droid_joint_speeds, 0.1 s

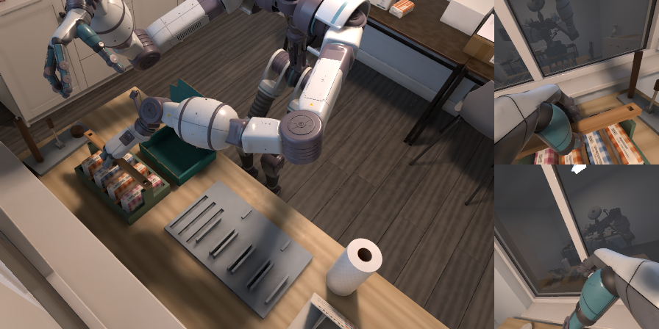R joints 81 18 -13 99 56 -82 55, 820 -56 589, 9 82 -56, 99 -2 13, 119, tips 21 -14 152, 30 130 154, 6 130 155. L joints 106 23 -101 97 43 -58 99, 783 -123 173, 4 -32 -95, -100 -5 -3, 21, tips 21 -38 153, 34 -79 154, 9 -79 154. Torso joints 491. Camera 1156 614 1230, -51 -31 -81, -64 76 11

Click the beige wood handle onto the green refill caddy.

[0.00, 0.00, 0.00, -0.01, 0.00, 0.00, 0.00, 0.00, 0.000, 0.000, 0.000, 0.000, 0.000, 0.000, 0.000, 0.000, 0.000, -0.01, -0.01, -0.02, 0.01, -0.07, -0.04, 0.02, 0.95, 0.000, 0.000, 0.000, 0.000, 0.000, 0.000, 0.000, 0.000, 0.000, 0.000]
